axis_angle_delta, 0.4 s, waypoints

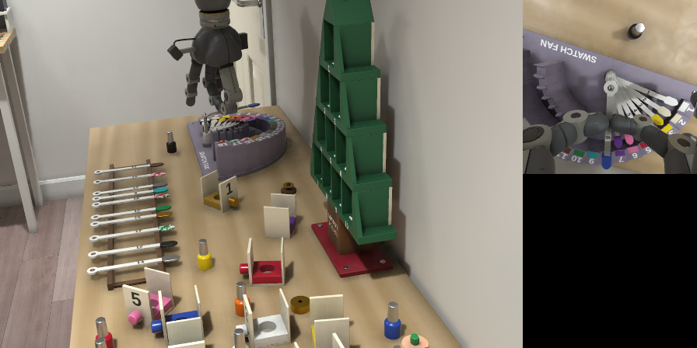R 808 69 77, 0 0 -100, 29 96 0, 1, tips 0 -14 158, 30 106 170, 0 10 160, -30 106 170. Camera -6 -944 513, 61 68 -41, 72 -69 -6

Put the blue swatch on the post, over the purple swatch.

position: 0.0 0.0 -0.2; gripper: 0.0; thumb: 0.0 0.2 -0.1; index: 0.0 0.0 0.0; middle: 0.0 -0.4 -0.2; ring: 0.0 0.0 0.0
